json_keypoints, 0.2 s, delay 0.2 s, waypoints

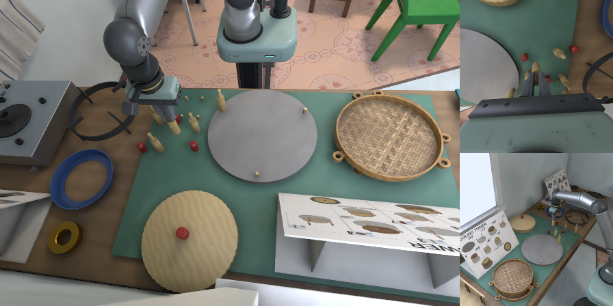R 600 -133 161, 0 0 -100, 0 -100 0, 9. Camera 954 124 668, -45 -15 -88, -11 99 -11
{"arm": {"points": [599.9, -133.0, 280.8, 599.9, -118.8, 160.8, 599.9, -147.6, 160.9]}}

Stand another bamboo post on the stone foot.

{"arm": {"points": [639.8, -38.3, 290.8, 639.8, -28.3, 170.8, 639.8, -48.3, 170.8]}}
